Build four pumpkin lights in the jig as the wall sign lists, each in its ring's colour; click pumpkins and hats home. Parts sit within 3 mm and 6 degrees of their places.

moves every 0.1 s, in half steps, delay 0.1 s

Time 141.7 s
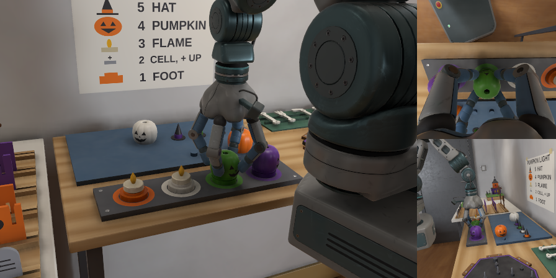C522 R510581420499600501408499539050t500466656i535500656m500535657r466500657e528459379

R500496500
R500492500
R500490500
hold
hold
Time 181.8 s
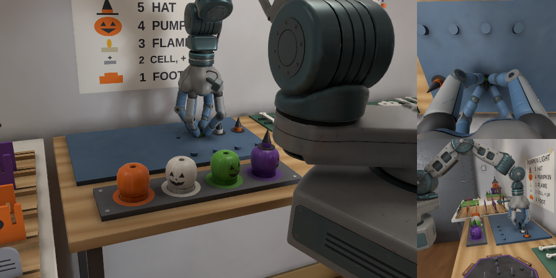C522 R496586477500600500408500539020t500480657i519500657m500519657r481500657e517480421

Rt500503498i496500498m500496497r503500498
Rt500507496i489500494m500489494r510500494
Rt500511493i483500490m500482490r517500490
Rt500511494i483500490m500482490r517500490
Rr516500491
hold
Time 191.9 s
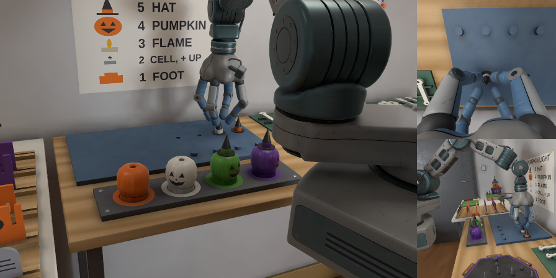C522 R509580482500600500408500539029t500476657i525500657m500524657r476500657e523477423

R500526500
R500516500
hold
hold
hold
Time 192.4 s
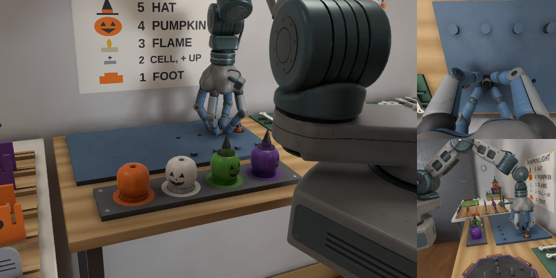C522 R509586482500600500408500539029t500476657i525500657m500524657r476500657e523480425

Rt500511500i489500500m500489500r511500500
hold
Rt500503500i497500500m500497500r503500500
Rt500502498i495500497m500494497r505500497
Rt500507496i489500494m500488493r511500494
Rt500511494i483500491m500482490r517500491
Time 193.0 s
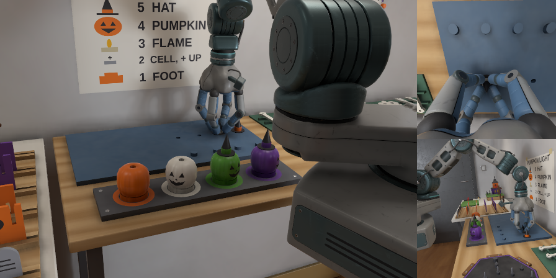C522 R509586482500600500408500539016t500483657i517500657m500517657r483500657e523479425

hold
hold
R500492500
R500478500
R501452498
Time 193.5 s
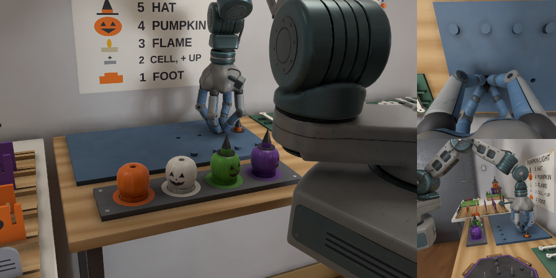C522 R509585482500600500408500539012t500485656i516500656m500516656r484500656e523479425

R501426498
R495412482e505464456
R489412455
R480430425
R476458402
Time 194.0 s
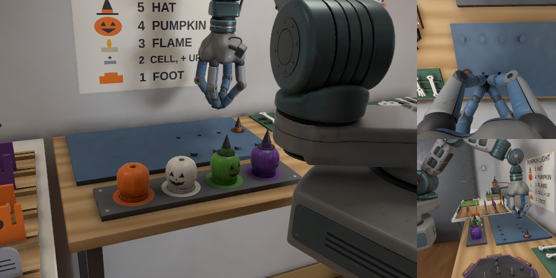C522 R507566476500600501408500539012t500485656i516500656m500516656r484500656e524471415

R473482391
R473494389
R471498388
R471500388
R471500388
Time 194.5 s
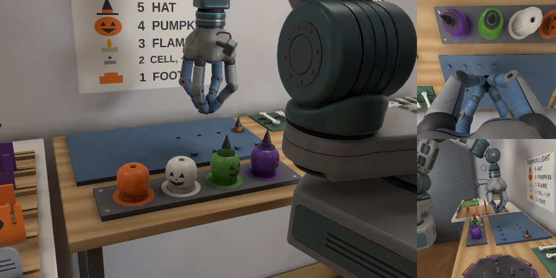C522 R499562447500600500408500539012t500485656i516500656m500516656r484500656e524461392

R473500389
R473500389
R473500391
R476500405
R482500429
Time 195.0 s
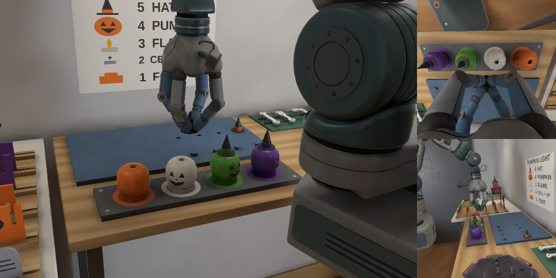C522 R491562419500600501408500539012t500485656i516500656m500516656r484500656e526456371

R488500456
R494500480
R499502494
R500506500
hold
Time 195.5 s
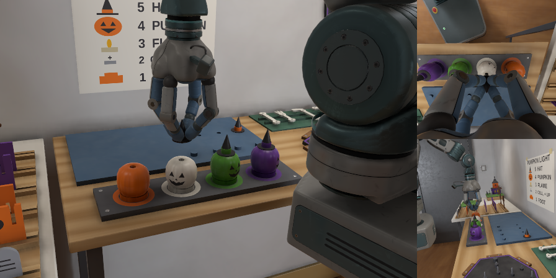C522 R489562410500600500408500539012t500485656i516500656m500516656r484500656e527455365

hold
hold
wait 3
R500512500
R500522500e495508504
R501528498e490514508
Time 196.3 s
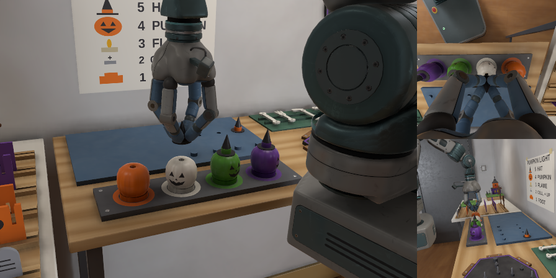C522 R489564410500600500408500539012t500485656i516500656m500516656r484500656e527456366

R501528498
R500526500
R500524500
R500522500
R501522498
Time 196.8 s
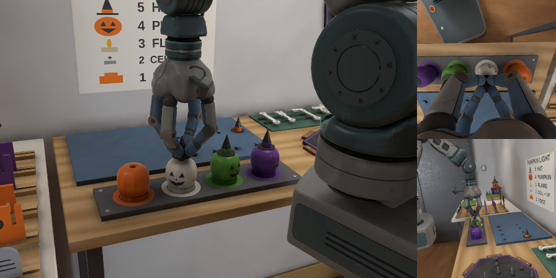C522 R489571410500600500408500539012t500484656i516500656m500516656r484500656e524458369

R500522500
R501526498
hold
R501522498
R501508498
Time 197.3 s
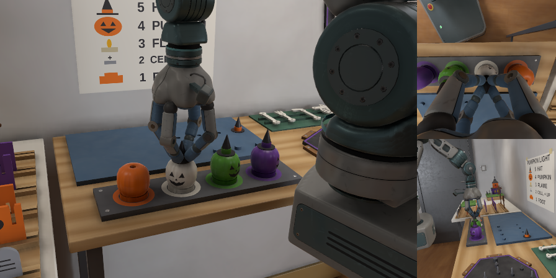C522 R489573411499600501408499539013t500484656i516500656m500516656r484500656e523459370

R501494498
R501490498
R501490498
hold
hold
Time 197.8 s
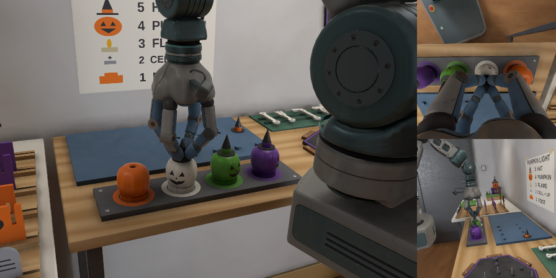C522 R489571410500600500408500539013t500484656i516500656m500516656r484500656e524458369

hold
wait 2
R502504501
R502508501
hold
R500502500
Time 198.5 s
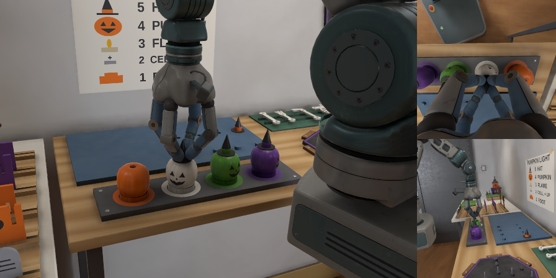C522 R489572410500600500408500539013t500484656i516500656m500516656r484500656e524458369

hold
hold
hold
Rt500505498i492500496m500492496r508500496
Rt500500501i500500499m500500499r499500500
Rt500498500i502500500m500502500r498500500
Rt500496500i504500500m500504500r496500500
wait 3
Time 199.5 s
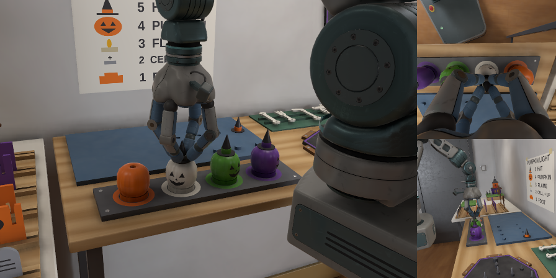C522 R489572410500600500408500539020t500481656i519500656m500520656r481500656e524458369

Rt500498501i502500501m500502501r498500501
R500492500t500497501i503500501m500503501r497500501
R500478500t500497501i504500501m500503501r497500501
R500460500t500497501i503500501m500503501r497500501
R499444502
R501448506
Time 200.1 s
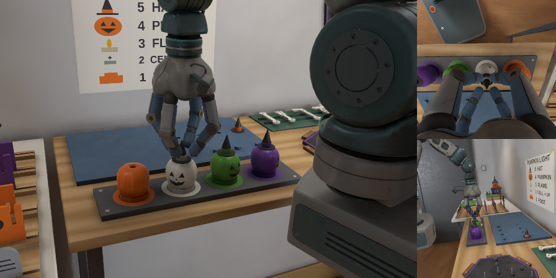C522 R489568410500600500408500539027t500477657i523500657m500523657r477500657e525457367

R505466511
R513486530
R522496560
R532500586
R539500597
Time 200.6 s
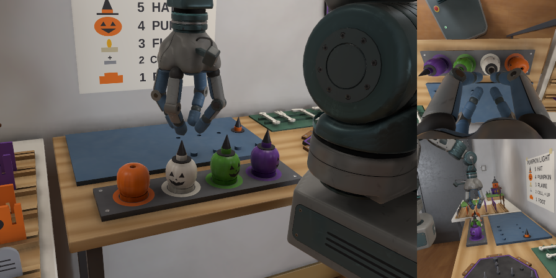C522 R491560415500600500408500539029t500476658i524500657m500524658r476500657e527455368

R541500601
R540500603
R540502603e496520567
R541500601
R541500601
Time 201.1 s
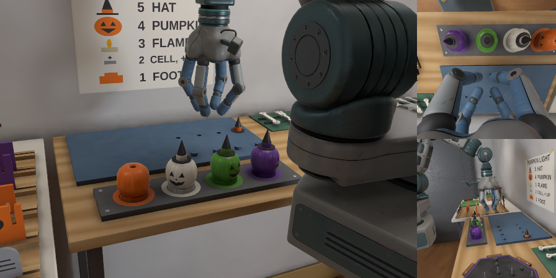C522 R503560443500600499408500539029t500476658i524500657m500524658r476500657e526459385

R540500603
R540502603
R540504603
R539520600
R538544595
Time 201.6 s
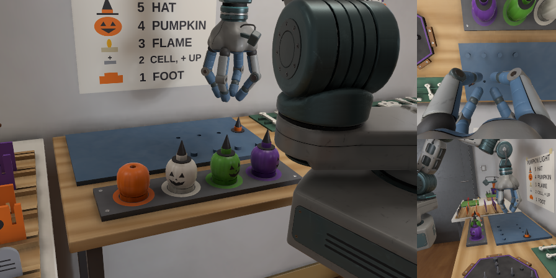C522 R514560469500600499408500539029t500476658i524500657m500524658r476500657e527464406

R530560578e506548574
R521562555
R512550529
R504530512
R501512503
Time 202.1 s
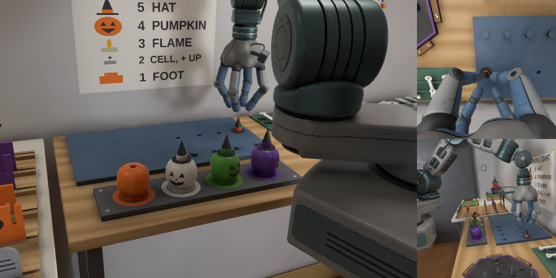C522 R522573487500600499408500539029t500476658i524500657m500524658r476500657e529475424

hold
hold
hold
R498508499
R498516499
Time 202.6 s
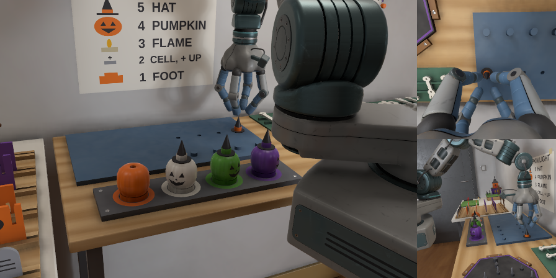C522 R522575488500600500408500539029t500476658i524500657m500524658r476500657e529475425

R500528500
R500536500
R500542500
R500538500
R500528500
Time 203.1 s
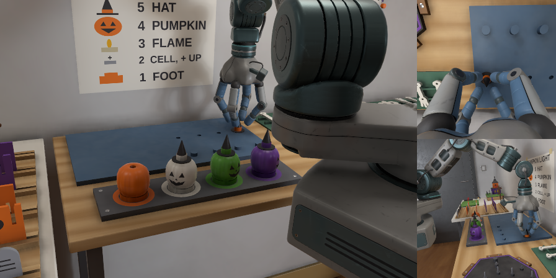C522 R522584487500600500408500539029t500476658i524500657m500524658r476500657e529478427

R500514500
R500506500
hold
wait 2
Rt500511500i490500500m500489500r510500500
Rt500504498i495500498m500495498r505500498
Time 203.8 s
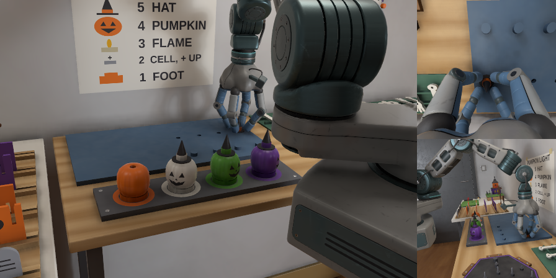C522 R522586487500600500408500539029t500476658i524500657m500524658r476500657e529480429

Rt500504500i496500500m500496500r504500500
Rt500505500i495500500m500495500r505500500
Rt500503501i497500501m500501501r503500501
Rt500505500i496500500r504500500
Rt500504498i495500497m500494497r505500497
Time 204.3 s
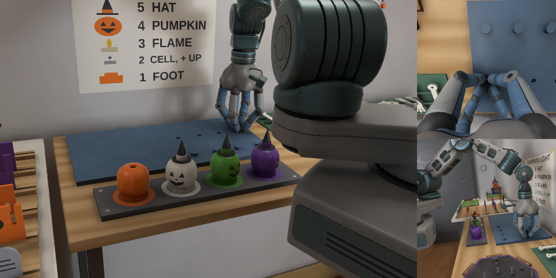C522 R522586487500600500408500539016t500483658i517500658m500518658r483500658e529480429

Rt500508495i488500493m500486493r512500493
Rt500512492i482500489m500480489r518500489
Rm500483491
Rt500511494
Ri484500491r516500491
R500492500t500510495
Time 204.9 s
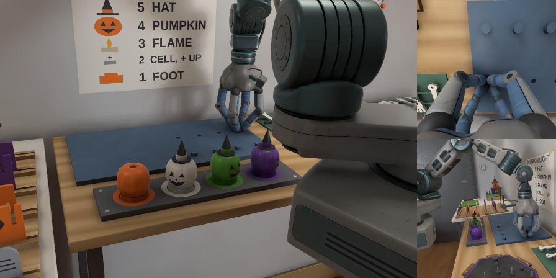C522 R522586487500600500408500539012t500485656i516500656m500516657r485500656e529480429

R500478500
R500456500
R500430500
R499414494
R493412486
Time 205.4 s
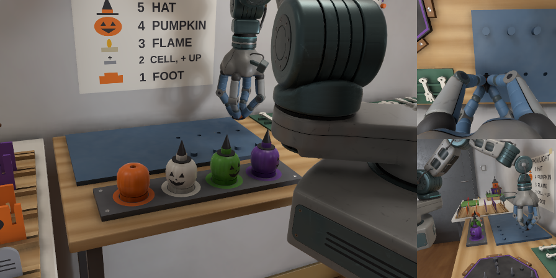C522 R522575487500600500408500539012t500485656i516500656m500516657r485500656e529476426

R480428465
R463456440
R451478418e484478427
R444492408
R444498403
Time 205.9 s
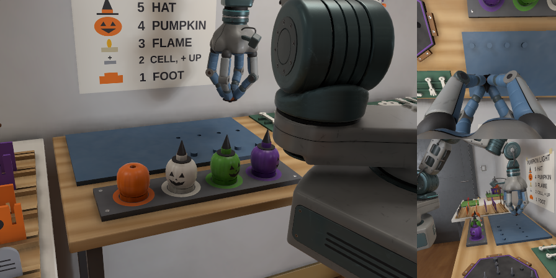C522 R513562473500600500408500539012t500485656i516500656m500516657r484500656e527467411

R444500403
R444500403
R442500402
R442500402
R442500402
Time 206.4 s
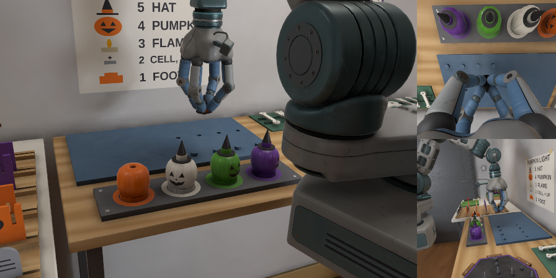C522 R497562448500600500408500539012t500485656i516500656m500516657r484500656e523462392

R441500404
R441500404
R444500403i484499491r517499491
R444500403i484499491r517499491e494502443
R443500405i484499491r517499491
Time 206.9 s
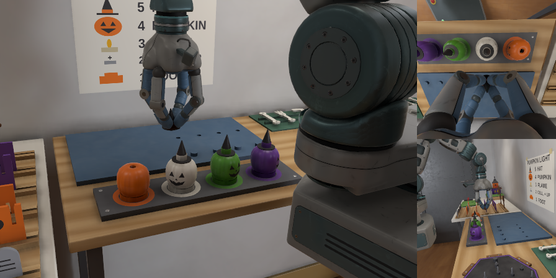C522 R482562423500600500408500539012t500485656i516500656m500516657r485500657e521459377

R445500406i484499491r517499491
R454500421i484499491r517499491
R466500442i484499491r517499490
R479500462i484498491r517498490
R491500485i484498491r517498490
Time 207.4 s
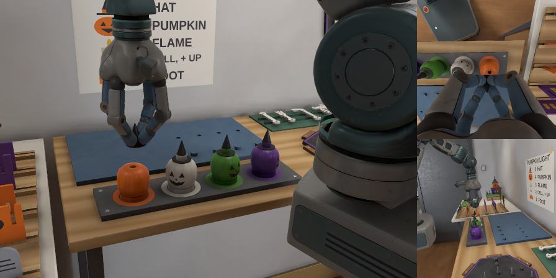C522 R469562403500600500408500539012t500485656i516500656m500516657r484500657e518459366

R497502498i483498491r517498491
R500504500i483498491r517498491
R500506500i483498491r517498491
Ri483498490r517498490
Ri483498490r517498490
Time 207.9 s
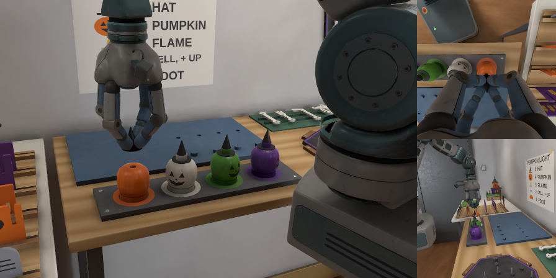C522 R468563402500600500408500539012t500485656i516500657m500516657r484500657e518460365

Ri483498490r517498490
Ri483498490r517498490
Ri483498490r517498490
Ri483498490r517498490
Ri483498490r517498490
Ri483498490m500485492r517498490
R502502501i483498490r517498490
R501510503i483498490r517498490
R499520502i483498490r517498490
R500528500i483498490r517498490
R500530500i483497490r517497490
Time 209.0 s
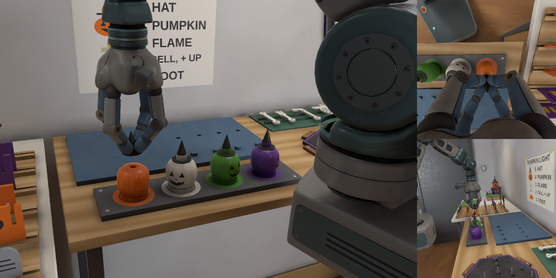C522 R468566402500600500408500539012t500485656i516500656m500516657r484500656e517460366

R500526500i483497490r517497490
R500522500i483497490r517497490
R502522501i483497490r517497490
R502522501i483497490r517497490
R500522500t500509495i483497490r517497490
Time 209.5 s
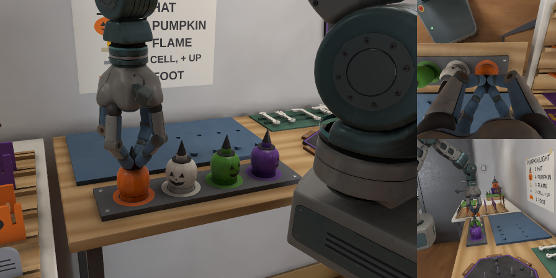C522 R468572402500600500408500539012t500485656i516500656m500516657r485500656e514462368

R500528500i483497491r517497491
Rt500511495i484500492m500483491r516500492
R500524500
R500510500
R500498500
R500494500
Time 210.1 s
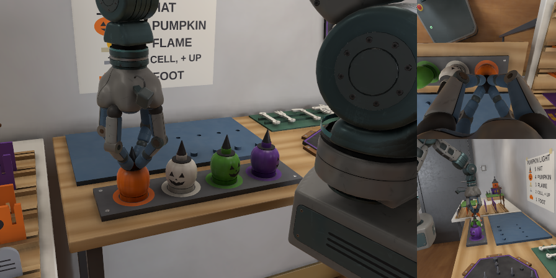C522 R468572402500600500408499539013t500484656i516500656m500516656r484500656e514462368

R500492500
hold
hold
hold
hold
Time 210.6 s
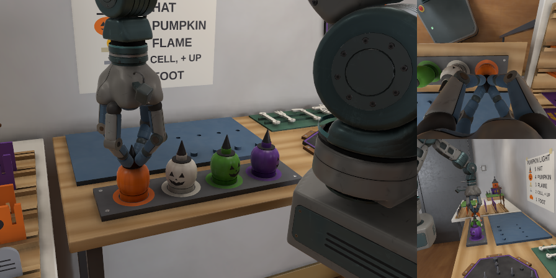C522 R468571402500600500408500539012t500485657i516500656m500516656r484500656e514462368

hold
R502504501
R502508501
hold
R500502500
hold
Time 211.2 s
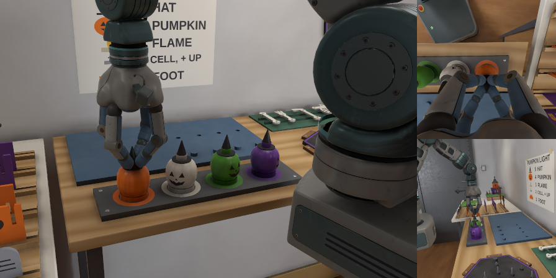C522 R468572402500600500408500539012t500485657i516500656m500516656r484500656e514462368

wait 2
Rt500505497i492500496m500491496r508500496
Rt500499500i499500500m500499500r499500500
Rt500498500i502500500m500502500r498500500
Rt500496500i504500500m500504500r496500500
Rt500489500i511500500m500511500r489500500
Rt500475500i525500500m500525500r477500500
Rt500480500i520500500m500520500r481500500
Rt500488500i513500500m500513500r487500500
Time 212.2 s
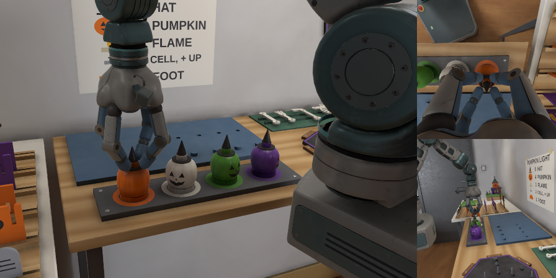C522 R468572402500600500408500539035t500472657i527500657m500527657r474500657e514462368

hold
hold
R500490500
R500476500
R500452500
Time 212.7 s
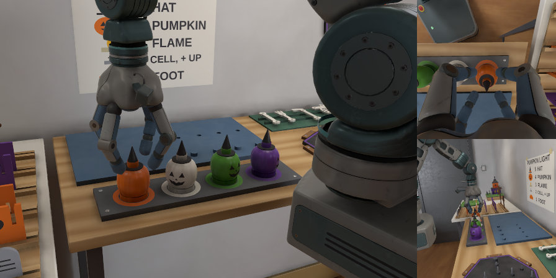C522 R468571402500600500408500539060t500460657i539500657m500539657r461500657e514462368

R500426500
R502408508
R506404520
R511418545
R518440571e506502520
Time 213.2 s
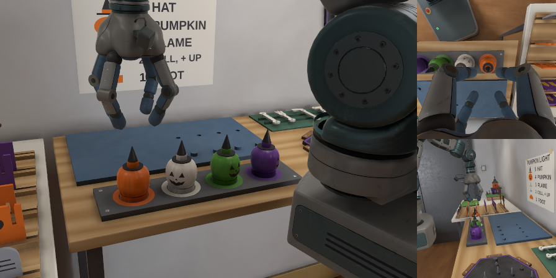C522 R469550405500600500408499539060t500460657i539500657m500539657r461500657e521457364

R521464581e496508531
R518486567e494506532
R510500543e493502524
R504506519
R501506506
